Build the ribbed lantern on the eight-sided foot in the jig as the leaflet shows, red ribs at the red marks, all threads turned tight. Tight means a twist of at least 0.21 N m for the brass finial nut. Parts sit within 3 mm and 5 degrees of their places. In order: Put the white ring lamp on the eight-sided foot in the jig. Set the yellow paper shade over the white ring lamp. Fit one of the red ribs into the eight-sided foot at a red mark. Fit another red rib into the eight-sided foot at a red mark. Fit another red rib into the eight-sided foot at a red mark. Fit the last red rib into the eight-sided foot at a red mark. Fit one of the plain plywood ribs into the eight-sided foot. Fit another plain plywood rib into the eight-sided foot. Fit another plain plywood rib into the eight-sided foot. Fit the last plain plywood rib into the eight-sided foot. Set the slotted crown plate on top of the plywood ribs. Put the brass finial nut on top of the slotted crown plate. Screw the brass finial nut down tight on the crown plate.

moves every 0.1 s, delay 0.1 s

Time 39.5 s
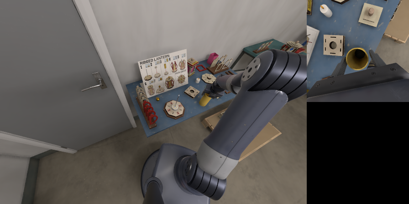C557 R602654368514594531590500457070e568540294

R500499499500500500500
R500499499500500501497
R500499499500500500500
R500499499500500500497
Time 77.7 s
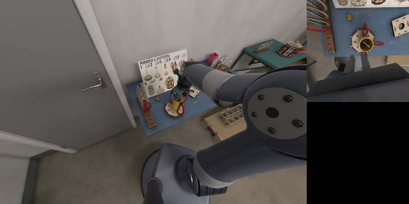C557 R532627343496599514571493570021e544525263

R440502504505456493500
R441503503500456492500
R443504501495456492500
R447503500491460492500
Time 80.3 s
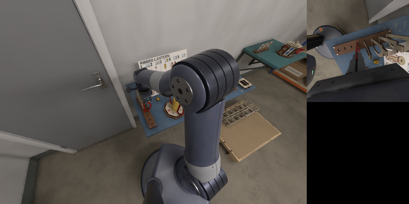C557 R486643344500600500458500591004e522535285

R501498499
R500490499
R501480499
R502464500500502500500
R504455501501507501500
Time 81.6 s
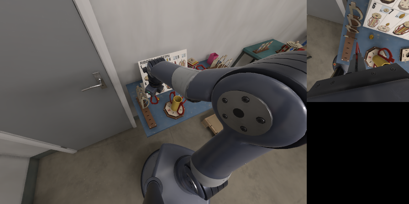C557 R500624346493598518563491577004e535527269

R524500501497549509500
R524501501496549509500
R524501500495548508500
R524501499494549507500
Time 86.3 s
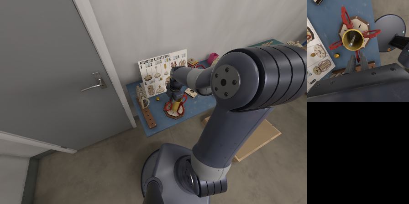C557 R530641347500600500542500409016e540530281

R494453501503488501505
R485468503507472501500
R477487505511457501500
R473499504511451499500
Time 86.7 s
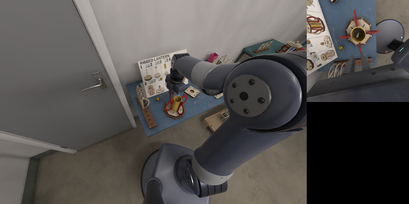C557 R526624348498600506560506420021e541527271

R473502505511450497500
R473503504510449495500
R473503504509448493500
R473503503507449491500
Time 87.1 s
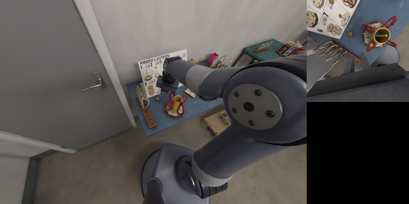C557 R514625350493598518598510484021e539526269

R473503503505449490500
R473503503503449490500
R473504502502448489500
R474503502500449490500
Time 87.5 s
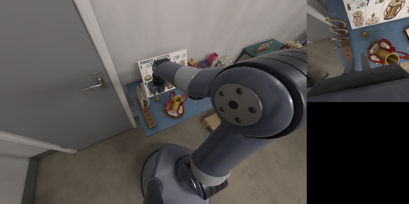C557 R502626352492598520582495557021e535528272

R475503501498450490500
R475504501496449490500
R476504500494451491500
R478503500492454493500
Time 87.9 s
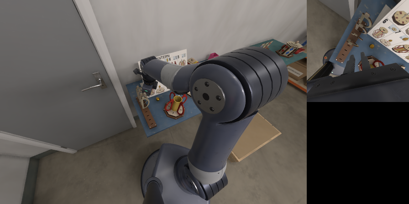C557 R491628352495599513518488598021e529531279

R481504500492460495500
R488508499495474497500
R494510499497487499500
R499506499499495500500
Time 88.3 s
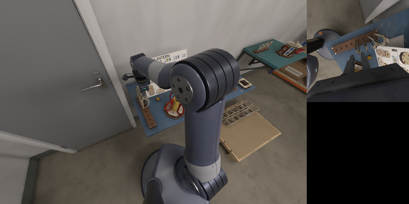C557 R483630352500600501465499594021e522536286

hold
R501499499
hold
hold
hold
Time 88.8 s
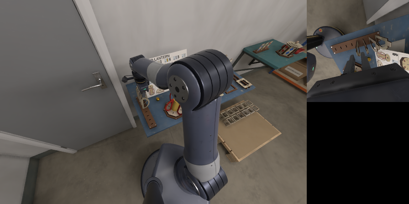C557 R482632352500600500458500591021e521537287

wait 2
R501506499
R501512498
R501518498
R501520498
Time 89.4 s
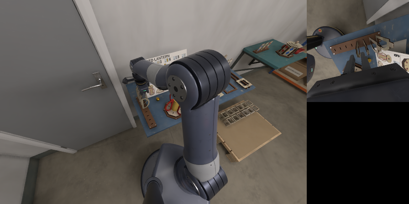C557 R482636352500600500458500591021e521537288

R501518499
R501513499500500500479
R501507499
hold
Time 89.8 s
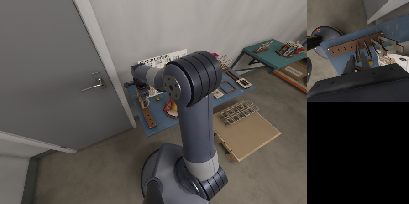C557 R482643352500600500458500591015e519539291

hold
R501499499
hold
R501498499
R501489499
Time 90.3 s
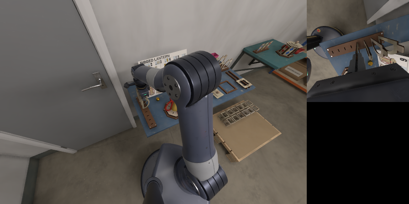C557 R482643352500600500458500591004e519540291

R501477500
R501460500
R502447500501500501500
R505438499502501501500
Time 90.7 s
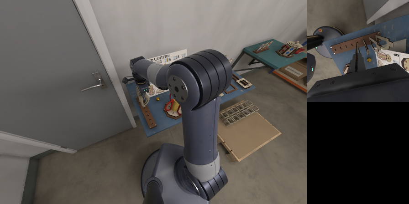C557 R482631352500600500458500591004e521537288

R511437499502503501500
R523442499505506501500
R536452499509510502500
R550468497511514504500
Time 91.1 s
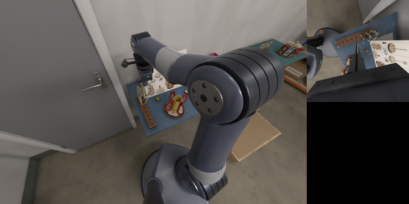C557 R489605352498600507465493593004e529530277

R560480497512517505500
R565487496509518505500
R565488495504518504500
R565488494500518503500
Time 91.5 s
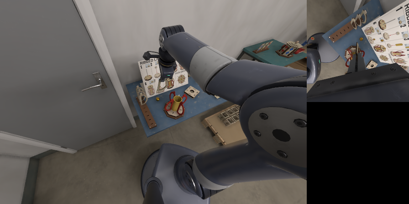C557 R515597351494597522490478597004e541524260

R565488493496518503500
R566488492492518501500
R564489492488518500500
R553492494486517498500
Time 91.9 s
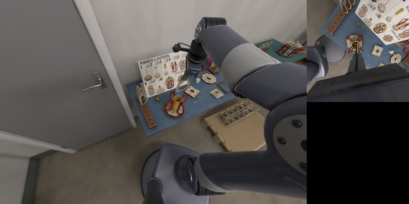C557 R542592348496599516517485597004e546524254

R541501497486516497500
R518527501491509498500
R501552503496503499500
R494563501
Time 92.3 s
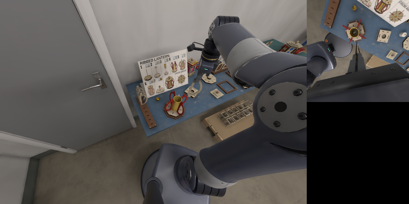C557 R556598347500600500534500594004e547525263

R495565500
R498561500
R499555500
R500542499
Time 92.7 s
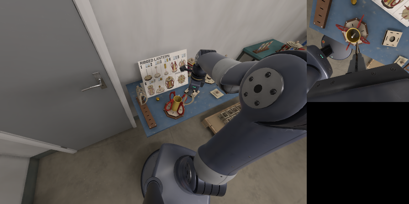C557 R554626348500600500534500594004e548527272

R500527499
R500513499
hold
hold
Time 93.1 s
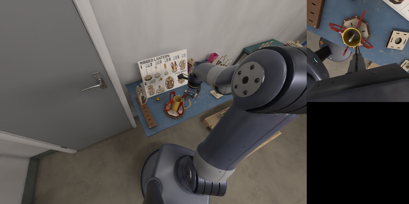C557 R554636348500600500534500594004e548529279

hold
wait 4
R500500499
R498502500
R496503500500501500500
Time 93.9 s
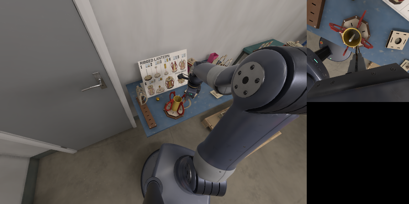C557 R554636348500600500534500594004e548529279

R497504500
R499505499
R500505499
R501505499
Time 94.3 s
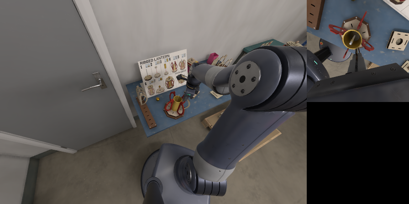C557 R552638348500600500535500594004e548530280

R501506499
R501506499
R500505499
R500504499
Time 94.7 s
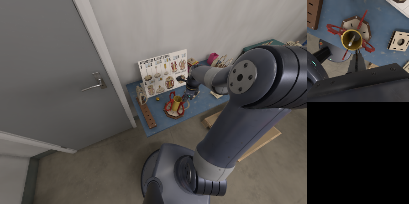C557 R553641348500600500535500594004e548530281

R500505499
R501505500
hold
hold
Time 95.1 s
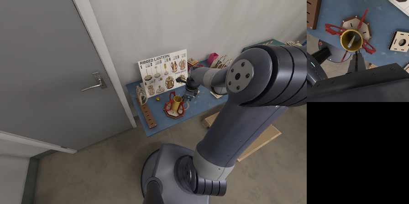C557 R553643348500600500535500594004e548531283

R500499499500500500512
hold
hold
hold
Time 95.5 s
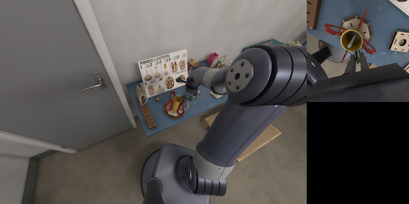C557 R553643348500600500535500594016e548531283

hold
R501493499
R501482499
R498467500501499500500
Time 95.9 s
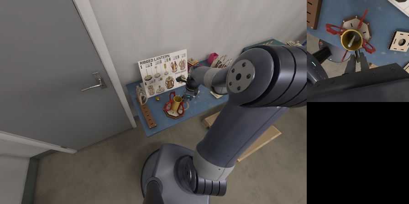C557 R553641348500600500535500594016e548531282

R494451501502498500505
R477458505507493501500
R453479511513486503500
R437497514514481502500
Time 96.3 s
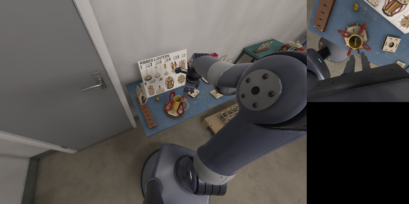C557 R545624350499600507528493596021e546527272

R434503514512480501500
R432506512508480499500
R433506511504480497500
R433506511499480496500
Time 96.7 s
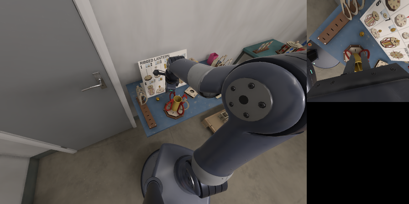C557 R516626356495598521499479598021e540527271

R435507510494480496500
R436507508491480495500
R440506506488481495500
R455508504489486496500
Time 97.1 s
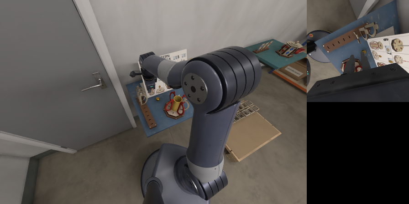C557 R488628359498599510468490594021e528533284

R474512502493492498500
R489510500496496500500
hold
hold
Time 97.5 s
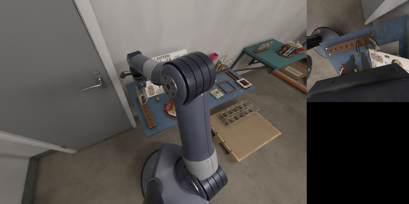C557 R478632360500600500458501591021e518541293

hold
hold
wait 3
R501506499
R502512499
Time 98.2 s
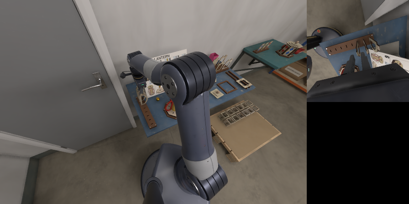C557 R478632360500600500458500591021e518541293

R502518499
R501520499
R500518499
R501513499501500500479
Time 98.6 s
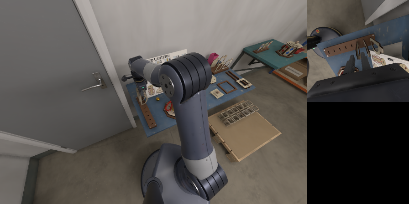C557 R478640360500600500458500591021e517543295

R501507498
hold
hold
hold
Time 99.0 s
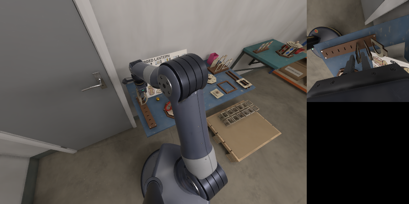C557 R478643360500600500458500591021e516544296

hold
hold
hold
R501498500
R501490500
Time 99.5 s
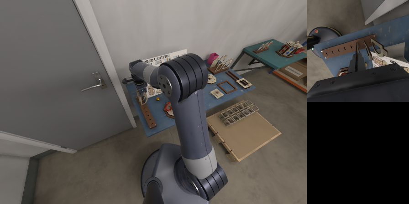C557 R478643360500600500458500591004e516544296

R501479500
R502465500
R507455501502498501500
R523463507506493501500
